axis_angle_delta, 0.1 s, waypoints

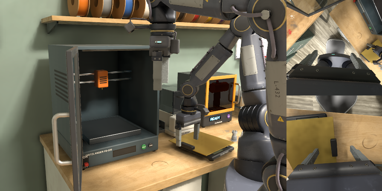R 314 -310 67, 0 0 -100, 58 81 0, 105. L 373 61 370, 0 0 -100, 0 -100 0, 110. Camera 263 754 480, 22 -95 -21, -97 -23 0

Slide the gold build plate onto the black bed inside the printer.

right position: 0.0 -0.1 -2.0; rotation: -0.14 -0.95 -0.29 0.2; gripper: 5.1
left position: 0.0 0.0 0.0; rotation: -0.40 -0.91 -0.12 0.1
